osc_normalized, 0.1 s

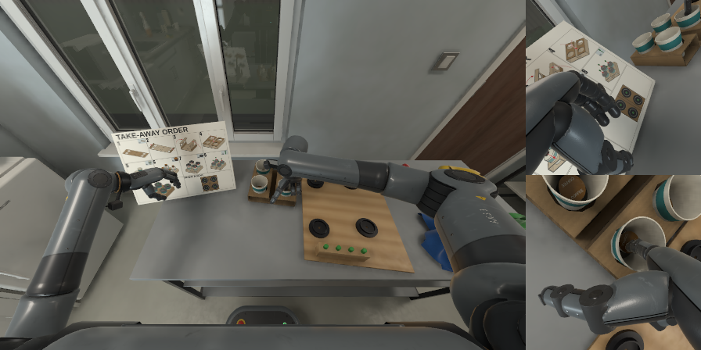R 490 -105 87, -66 -6 -75, 75 -13 -65, 60, tips 83 15 105, 33 142 97, 6 40 64, -13 38 59. L 507 341 134, 13 -21 -97, -77 60 -23, 44, tips 17 -17 124, 26 -77 124, 6 -77 124, -15 -77 121. Base. Head 0 49. Camera 128 0 653, 66 0 -75, 0 -100 0

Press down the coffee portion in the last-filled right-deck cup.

[0.019, 0.003, -0.005, 0.000, 0.000, 0.000, -0.26, 0.000, 0.000, 0.000, 0.000, 0.000, 0.000, 0.000, 0.000, 0.000, 0.000, 0.000, 0.000, 0.000, 0.000, 0.000, 0.000, 0.000, 0.000, 0.09, 0.000, 0.000, 0.000, 0.000, 0.000, 0.000, 0.000, 0.000, 0.000, 0.000, 0.000, 0.000, 0.000, 0.000, 0.000, 0.000, 0.000]
